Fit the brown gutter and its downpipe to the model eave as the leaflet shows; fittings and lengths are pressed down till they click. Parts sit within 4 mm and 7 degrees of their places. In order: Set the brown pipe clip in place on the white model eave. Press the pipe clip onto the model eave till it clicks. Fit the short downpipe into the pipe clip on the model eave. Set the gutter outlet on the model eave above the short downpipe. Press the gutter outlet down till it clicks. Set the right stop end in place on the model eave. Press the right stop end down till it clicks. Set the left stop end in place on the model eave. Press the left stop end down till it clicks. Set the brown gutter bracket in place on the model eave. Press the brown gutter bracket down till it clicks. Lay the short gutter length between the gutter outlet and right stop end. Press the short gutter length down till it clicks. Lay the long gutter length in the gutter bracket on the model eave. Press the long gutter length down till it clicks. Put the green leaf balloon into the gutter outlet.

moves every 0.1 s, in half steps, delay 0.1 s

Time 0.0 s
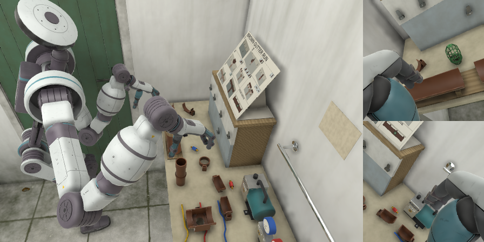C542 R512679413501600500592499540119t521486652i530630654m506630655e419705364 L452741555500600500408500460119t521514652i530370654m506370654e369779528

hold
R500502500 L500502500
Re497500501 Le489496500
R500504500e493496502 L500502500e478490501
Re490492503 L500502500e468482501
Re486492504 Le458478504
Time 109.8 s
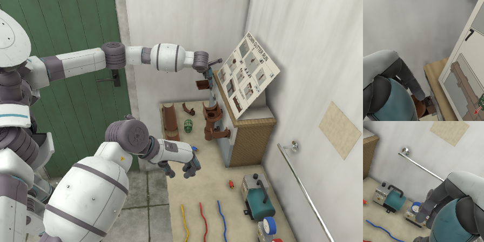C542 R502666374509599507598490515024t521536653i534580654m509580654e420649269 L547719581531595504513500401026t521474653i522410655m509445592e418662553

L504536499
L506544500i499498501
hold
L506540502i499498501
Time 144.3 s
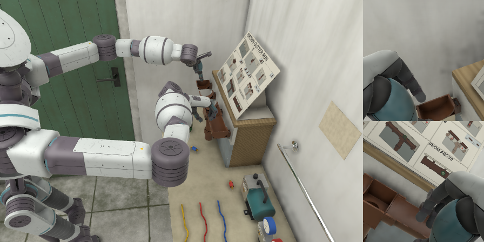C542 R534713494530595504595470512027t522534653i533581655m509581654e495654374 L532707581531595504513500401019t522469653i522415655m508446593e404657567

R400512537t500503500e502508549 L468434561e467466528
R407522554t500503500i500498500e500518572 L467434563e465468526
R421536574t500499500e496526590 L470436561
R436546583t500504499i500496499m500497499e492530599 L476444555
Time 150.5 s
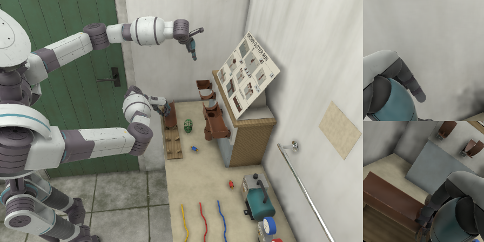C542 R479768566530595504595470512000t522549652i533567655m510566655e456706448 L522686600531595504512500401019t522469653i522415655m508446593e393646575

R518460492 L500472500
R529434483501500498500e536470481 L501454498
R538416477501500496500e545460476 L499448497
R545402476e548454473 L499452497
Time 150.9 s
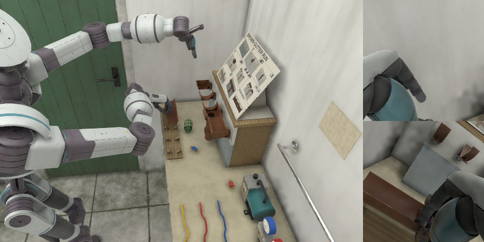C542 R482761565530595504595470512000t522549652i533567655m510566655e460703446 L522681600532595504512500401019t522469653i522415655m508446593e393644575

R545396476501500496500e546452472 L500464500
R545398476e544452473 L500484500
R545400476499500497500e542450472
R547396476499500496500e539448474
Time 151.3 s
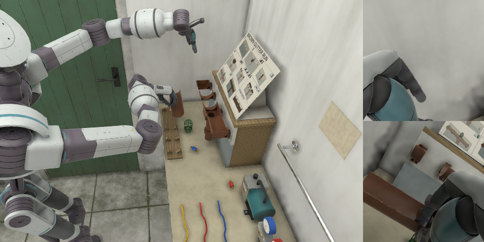C542 R490741560532594505594467512000t522549652i533567655m510566655e469694440 L522673600531595504512500401019t522469653i522415655m508446593e394641574

R546396478e535448474
R547398476501498496500e533448473
R550400478e531446473
R563412478501500496500e528450474
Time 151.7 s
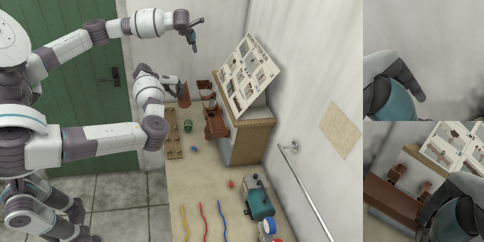C542 R500720555534594506593465513000t522549652i533567655m510566655e477683435 L522673600531595504512500401019t522469653i522415655m508446593e394640574

R576430483499500496500e525458477
R586460490499500496500e518472479
R592488499501498496500e512484485
R590514504501500496500e505498491
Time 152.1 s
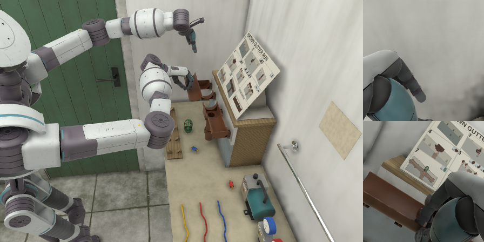C542 R514706552537593506592463513000t522549652i533567655m510566655e482675430 L522673600531595504512500401019t522469653i522415655m508446593e394641574

R585528507502500494500e501504498
R565532508
R547522506
R523512502
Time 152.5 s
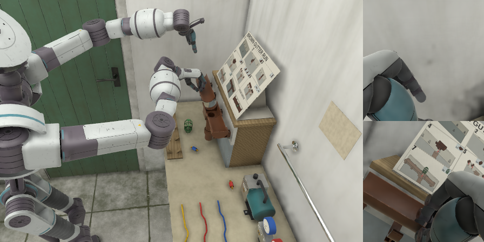C542 R531710553539592506591461513000t522549652i533567655m510566655e482675430 L522673600531595504512500401019t522469653i522415655m508446593e394641574

R506506500
L500500500
hold
hold
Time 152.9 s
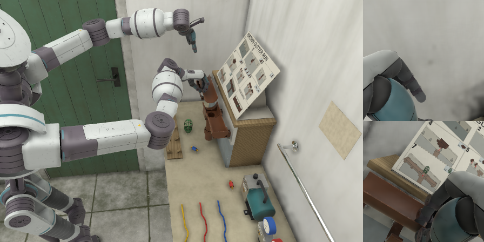C542 R534711553539592507591460513000t522549652i533567655m510566655e482675430 L522673600531595504512500401019t522469653i522415655m508446593e394640574

hold
hold
R500500500
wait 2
R501502496
R500502494500498500500
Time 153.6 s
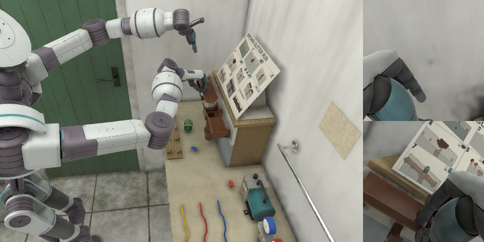C542 R534711553539592507591460513000t522549652i533567655m510566655e482676430 L522673600531595504512500401019t522469653i522415655m508446593e394640574

R500510494
R501516498498500499500
R499522502496500499500
R497518508
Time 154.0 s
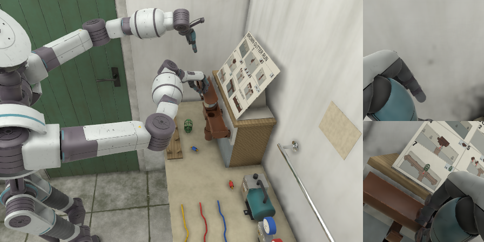C542 R534713552539592506591460514000t522549652i533567655m510566655e482677429 L522673600531595504512500401019t522469653i522415655m508446593e394640574

R499516508
R500514506
R499518502
R499520502502500501500e498506499
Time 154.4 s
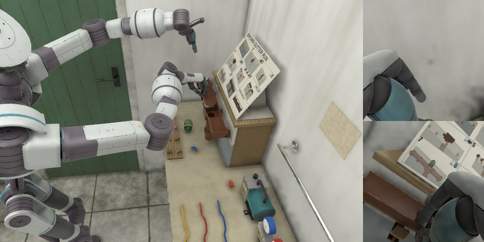C542 R534717553539592505591460514000t522549652i533567655m510566655e481678431 L522673600531595504512500401019t522469653i522415655m508446593e394640574

R500524500504500501500e499508497
R500520500504500499500
R498516499
hold
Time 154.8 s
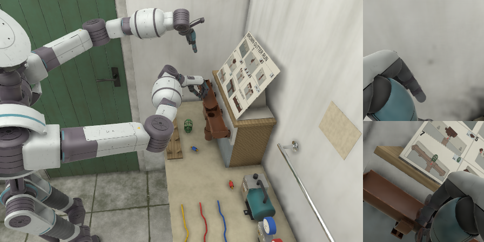C542 R534721553539592507591460514000t522549652i533567655m510566655e480680430 L522673600531595504512500401019t522469653i522415655m508446593e394640574

R500500500
hold
hold
R500500500
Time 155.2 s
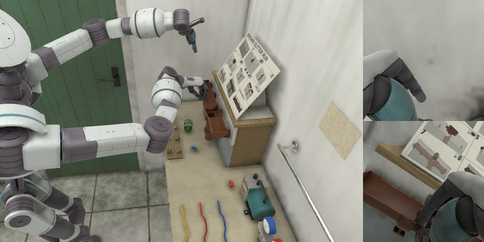C542 R534722553539592507591460514000t522549652i533567655m510566655e480681430 L522673600531595504512500401019t522469653i522415655m508446593e394640574

hold
Rt501509497i499494498m499495498
R500500500t500501500i500500501m500499500
Rt500499500i500501500m500501500
hold
Rt500500499i500501499m500501499
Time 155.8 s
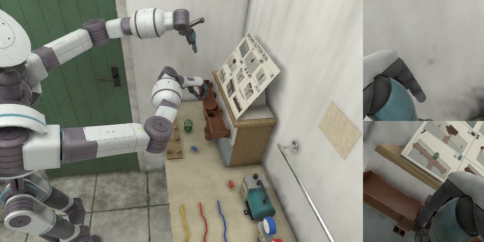C542 R534722553539592507591460514000t522547653i534568656m510567655e480681430 L522673600531595504512500401019t522469653i522415655m508446593e394640574

Rt500500499i500501500
Rt500496500i500506500m500505500
Rt500490500i500509500m500510500
Rt500491501
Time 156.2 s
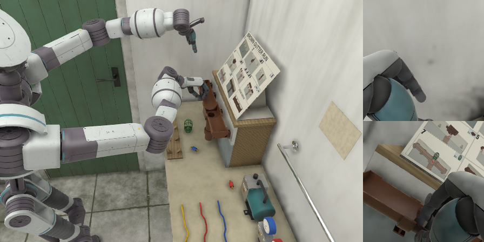C542 R534722553539592507591460514004t521545652i534570655m510569654e480681430 L522673600531595504512500401019t522469653i522415655m508446593e394640574

Rt500495501
Rt500499501
Rt500501500
R503504510501502504500
R506510525499502510500m499500500
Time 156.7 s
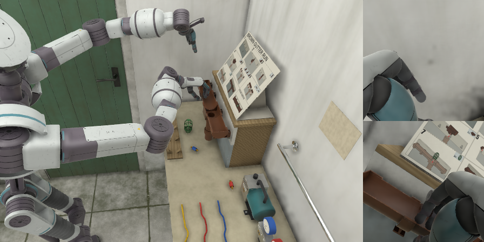C542 R534722553539592507591460513020t521538653i534578655m510578655e480681430 L522673600531595504512500401019t522469653i522415655m508446593e394640574

R507514539497504514500
R508514543495504515500
R507518534496502511500
R504522518
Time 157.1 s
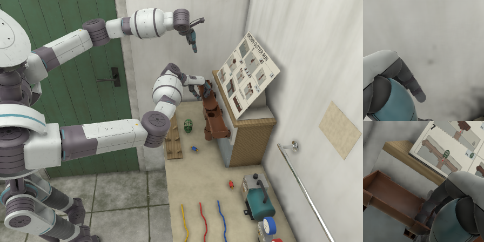C542 R535725559531595504594468512020t521538653i534578655m509578655e476680439 L522673600531595504512500401019t522469653i522415655m508446593e394640574

R503528503
R503530497
R503542497e497514501
R505550498
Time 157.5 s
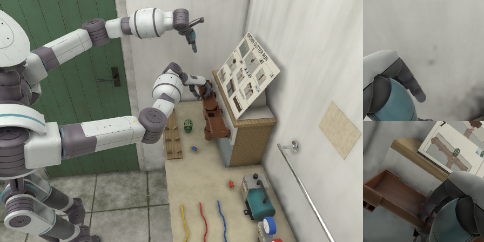C542 R536727562530595504594470512020t521538653i534578655m509578654e473681442 L522673600532595504512500401019t522469653i522415655m508446593e394640574

R507554498m501499502
hold
R507544498
R506530500
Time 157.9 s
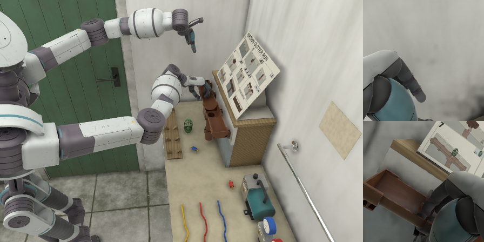C542 R535728561533594505593467512021t521538653i534579655m509580653e473681442 L521673599532595504512500401019t522469653i522415655m508446593e394641574

R506512496t500495500i499503500m500503503
R502492488t500494500i499506499m500505503
R497478473i499506499m500506503
R492470457i500503500m500505502e527488454
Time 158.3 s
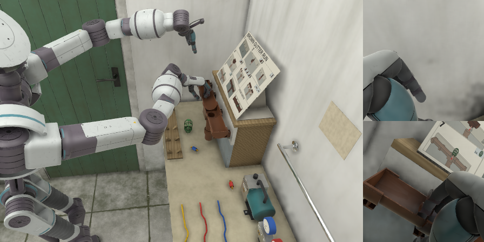C542 R535727560531595504594469512029t521533653i533583654m509583656e476681439 L522674600531595504513500401019t522469653i522415655m508446593e394641575

R488458455m500501499e527482454
R486450467i501499500m500499498e520478469
R488452485e512480485
R492462497i500499500e508480496
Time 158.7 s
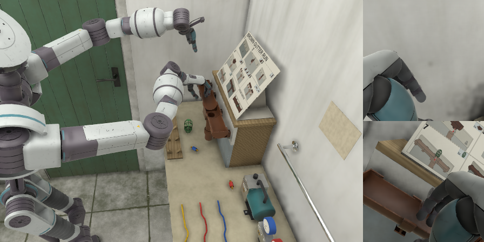C542 R533720553530595504595470512032t521532653i534585654m509585655e480678432 L522672599532595504512500401019t522469653i522415655m508446593e394640574

R497478501
hold
hold
hold
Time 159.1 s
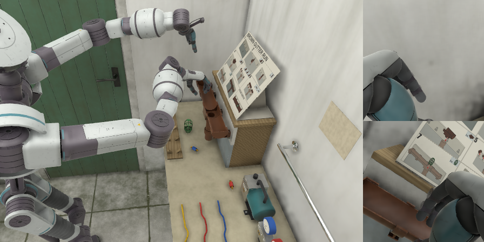C542 R532714553530595504595470512032t521532653i534584654m509585654e481675432 L522673600531595504513500401019t522469653i522415655m508446593e394640574

hold
hold
R499504502
R499504502
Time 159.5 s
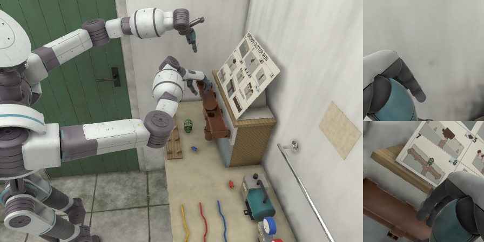C542 R532714552529595504595470512032t521532653i534584654m509585654e481675432 L522673600532595504512500401019t522469653i522415655m508446593e394640574

R499506502
hold
hold
hold
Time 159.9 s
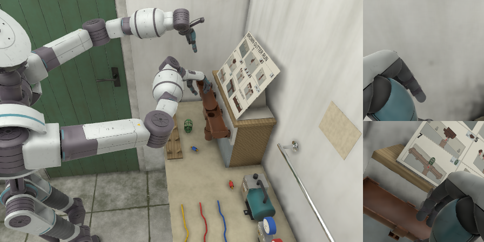C542 R532714553529595504595470512032t521532653i534584654m509585654e481676432 L522673600532595504512500401019t522469653i522415655m508446593e394640574

R482496498499494502500t500498500i500502500m500502500
R462488495497486503500t500494500i500505500m500505500
R435480492494478504500t500491500i500508500m500508500
R421474489493472508500t500490500i500510500m500510500e517490464
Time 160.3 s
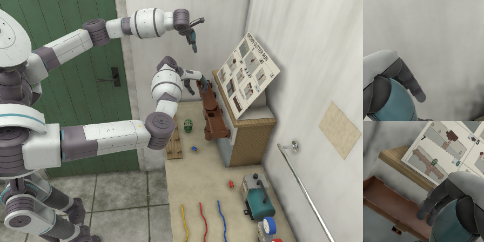C542 R527713553528596504594471518039t521528653i534588654m509588655e481676430 L522673600531595504512500401019t522469653i522415655m508446593e394640574

R414480486490466509500t500489500i500511500m500510500e518490462
R419488488490464509500t500490500i500510500m500509500e517492464
R429510490488464509500i500506500
R443526493489464507500
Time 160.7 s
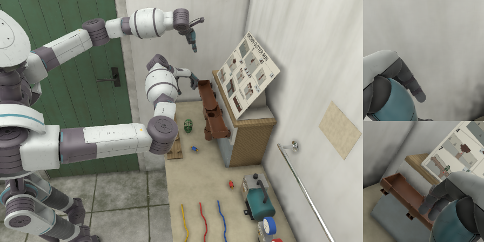C542 R510709550523597505588477541065t521516653i534601655m510600655e485674423 L522673600531595504512500401019t522469653i522415655m508446593e394640574

R458544493489464507500
R468560495489464507500
R482578496488464504500e502522475
R492590499488464504500e499524478
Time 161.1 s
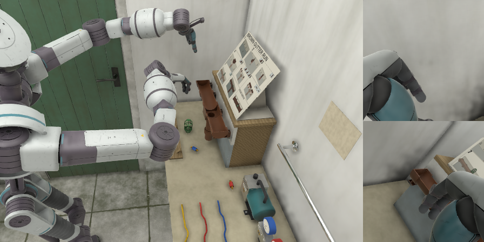C542 R502718549519598502576484563068t521514653i534602655m510602655e486678417 L522673600531595504512500401019t522469653i522415655m508446593e394640574

R503598499488464504500e499526480
R511602500489464502500e495528483
R521596501489464500500e496524488
R529592502489464500500e495520496
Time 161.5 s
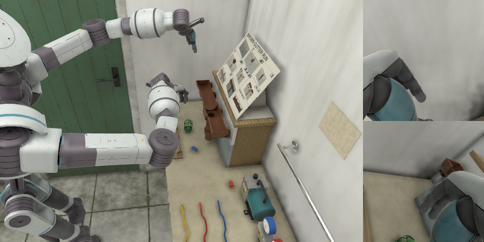C542 R502738549518598497558492581068t521514653i534602655m510602655e486682414 L522673600531595504512500401019t522469653i522415655m508446593e394641574

R539584503489464500500e495514502
R547576506492466499500e495510509
R544552507494474500500
R535536504496482499500
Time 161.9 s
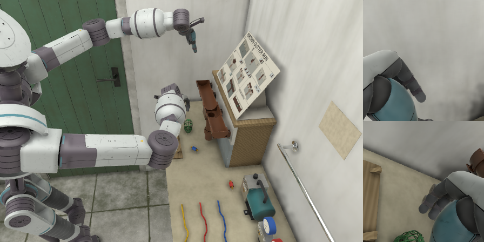C542 R510753550519598494536498593068t521514653i534602655m510602655e485685414 L522673600532595504512500401019t522469653i522415655m508446593e394640574

R520518503498490499500
hold
hold
hold
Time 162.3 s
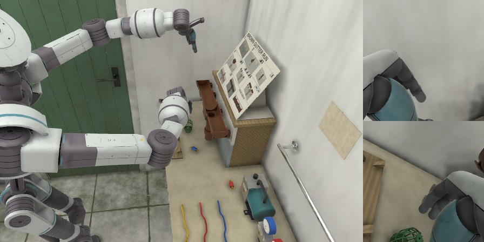C542 R514757550520598494531500595068t521514653i534602655m510602655e484685416 L522673600531595504512500401019t522469653i522415655m508446593e394640574

hold
R500500500
hold
R501496498
hold
R501498498
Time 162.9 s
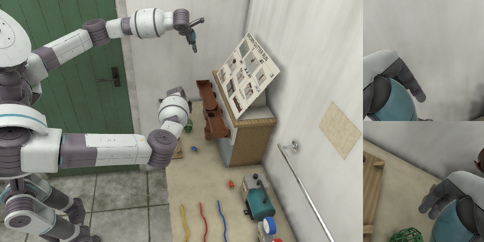C542 R514756550520598494531499595068t521514653i534602655m510602655e484685416 L522673600531595504512500401019t522469653i522415655m508446593e394640574

hold
hold
hold
R503514499
R507528498
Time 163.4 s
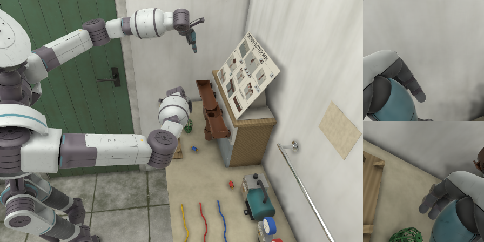C542 R514757550520598494531499595068t521514653i534602655m510602655e484686416 L522673600531595504512500401019t522469653i522415655m508446593e394640574

R508542496
R510542497
R510542497
R508538496
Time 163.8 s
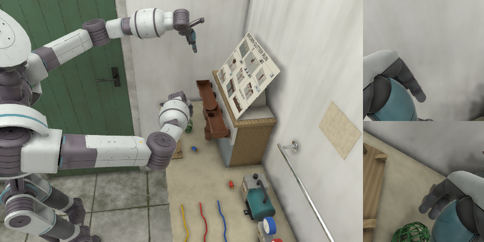C542 R515764549520598494531500595068t521514653i534602655m510602655e483689416 L522673600531595504512500401019t522469653i522415655m508446593e394640574

R506534496
R505530498
R504516499
hold
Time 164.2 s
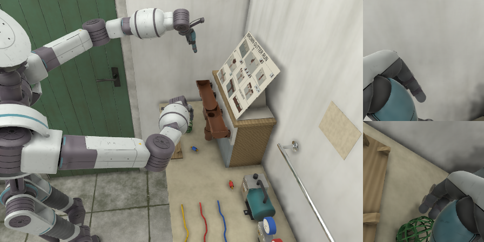C542 R517771549520598494531500595068t521514653i534602655m510602655e481693417 L522673600531595504512500401019t522469653i522415655m508446593e394640574

R500500500
Rt500504500i500498500m500498500
Rt500507500i500495500m500495500
Ri500495500
Rt500504500i500495500m500495500
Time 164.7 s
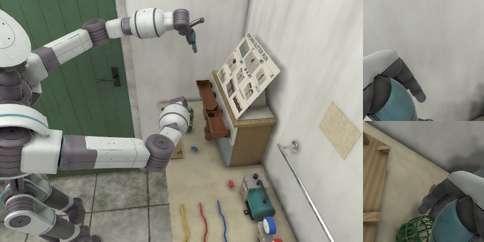C542 R517771549520598494531500595060t521518653i534599655m509599655e481693417 L522673600531595504512500401019t522469653i522415655m508446593e394640574

Rt500504500i500495500m500495500
Ri500495500m500495500
Rt500504500i500495500m500495500
Rt500504500i500495500m500495500
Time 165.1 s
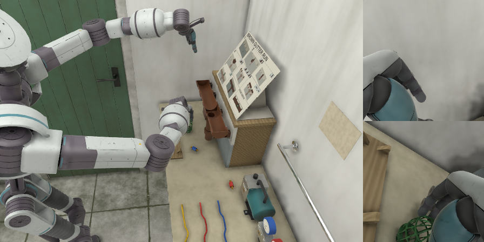C542 R517771549520598494531500595049t521523653i534592655m509592655e481693417 L522673600531595504512500401019t522469653i522415655m508446593e394640574

Rt500504500i500495500m500495500
Rt500500499i500499500m500499500
Rt500504499i500499500m499498499
Rt501509499i500498500m499497499
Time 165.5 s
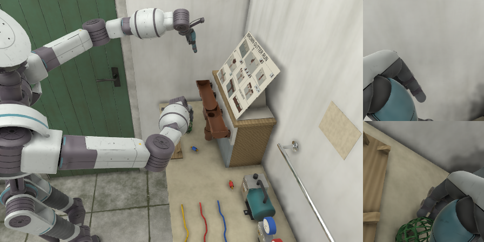C542 R517771549520598494531500595045t521524653i534589655m509590655e481693417 L522673600531595504512500401019t522469653i522415655m508446593e394640574

R500498500t501511499i499496499m500495499
R500488500e504486499
R500476500t500510498i499494498m500493498
R500462500i500494499
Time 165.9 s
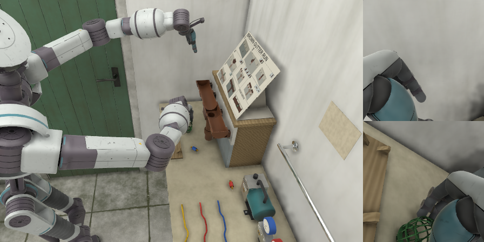C542 R517770549520598494531499595042t522526653i533589654m509589655e481692417 L522673600531595504512500401019t522469653i522415655m508446593e394640574

R498460499
R500464500
R500472500
R500486500
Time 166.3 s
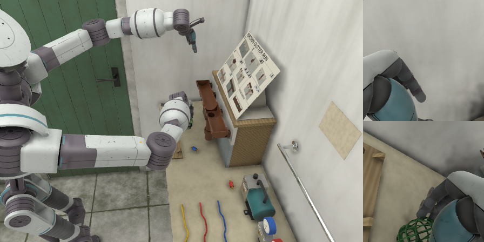C542 R517762548520598494531499595040t521527653i534587654m509588654e483688416 L522673600531595504512500401019t522469653i522415655m508446593e394640574

hold
hold
hold
R500478500
R500454500
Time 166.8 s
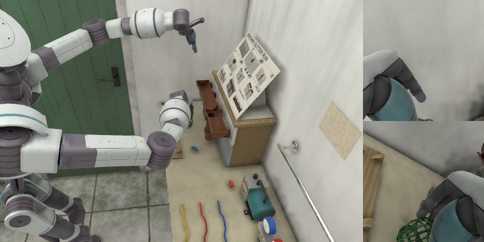C542 R517761548520598494531500595039t521528653i534587654m509588654e483688415 L522673600531595504512500401019t522469653i522415655m508446593e394640574

R502420501e517456493
R501404498e520446492
R500386500499502502500e520440492
R500384500e517442495
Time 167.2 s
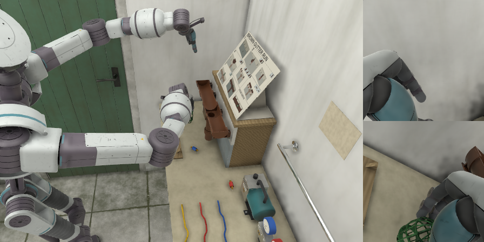C542 R517745548520598494531499595039t521528653i534587654m509587654e487678413 L522673600531595504512500401019t522469653i522415655m508446593e394640574

R499382502e514442496
R500382500e512442496
R500380500501500503500e511440498
R502382501501502503500e509440499
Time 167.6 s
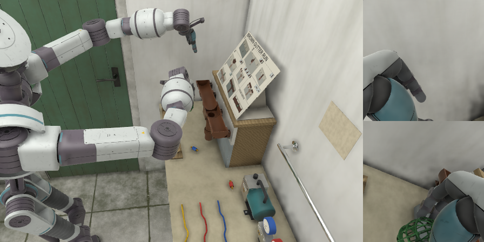C542 R516721548519598494531499595039t521528653i534587654m509587654e490666413 L522673600531595504512500401019t522469653i522415655m508446593e394640574

R500382500e506440502
R501384498e505440504
R508382488e506440496
R519392475e506446483
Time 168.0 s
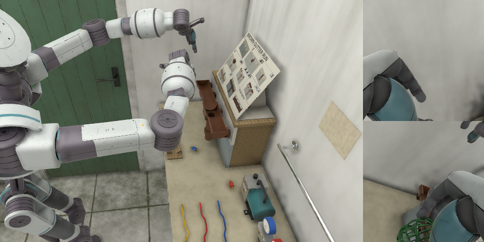C542 R516700548518598495532499595039t521528653i534587654m509587654e491657413 L522673600531595504512500401019t522469653i522415655m508446593e394640574

R535410451501502503500e510458461
R548434430e513472441
R563472412e516494425
R568502410e515510422
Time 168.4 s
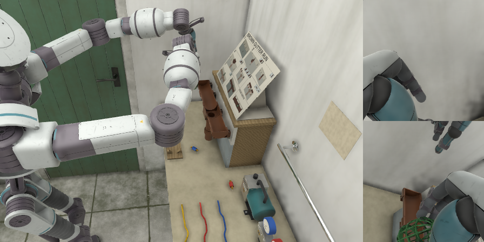C542 R524680538518598495533499594039t521528653i534587654m509587654e494648402 L522673600531595504512500401019t522469653i522415655m508446593e394640574

R569536425499502502500e509524433
R564556444e505532451
R556574469e501538473
R548582483500500500500e498542487
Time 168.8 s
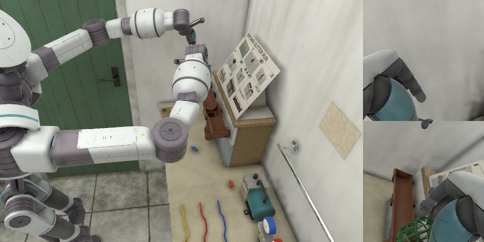C542 R536686524517598495534499594039t521528653i534587654m509587654e495652393 L522673600532595504512500401019t522469653i522415655m508446593e394640574

R541586498e496542501
R538582501502502501500e495540507
R528572504e497534509
R520552503
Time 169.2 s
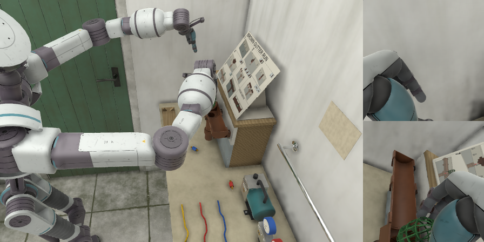C542 R544702523516599496534499594039t521528653i534587654m509587654e494660392 L522673600532595504512500401019t522469653i522415655m508446593e394640574

R509522503
R502508501
hold
hold
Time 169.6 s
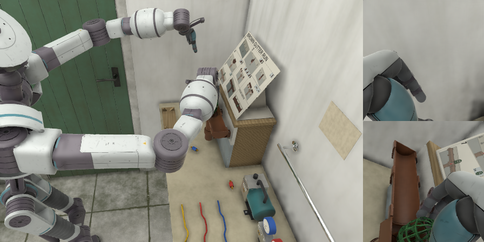C542 R547709523516599496534498594039t521528653i534587654m509587654e494664393 L522673600531595504512500401019t522469653i522415655m508446593e394640574

hold
R500512500501498498500
R500522500
R498530499
